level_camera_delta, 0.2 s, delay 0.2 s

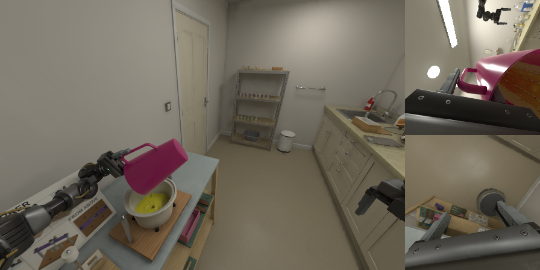R 446 369 209, 0 100 0, 20 0 -98, 110. L -294 362 510, 92 -40 2, 40 91 11, 56. Base. Head 11 27. Camera 756, 0 45 89, 100 0 0

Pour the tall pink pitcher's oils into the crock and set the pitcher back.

R500500500 L499500500500500498491 B500500500
